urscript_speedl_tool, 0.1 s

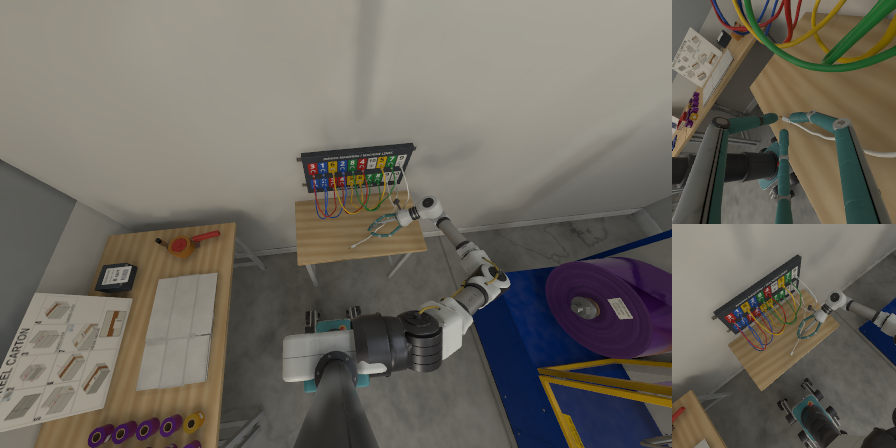R 168 1020 476, -80 59 -9, 56 79 25, 21, tips 0 -17 199, 15 8 200, -14 8 200. Base. Camera 1138, -1 89 45, 100 1 0

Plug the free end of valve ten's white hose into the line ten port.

speedl(in_tool([-0.004, 0.065, 0.179, -0.15, -0.32, -0.05]), a=5)
rq_move(224)
set_thumb([0.000, 0.000, 0.000])
set_index([0.000, 0.000, 0.000])
set_middle([0.000, 0.000, 0.000])
set_base([0.000, 0.000, 0.00])
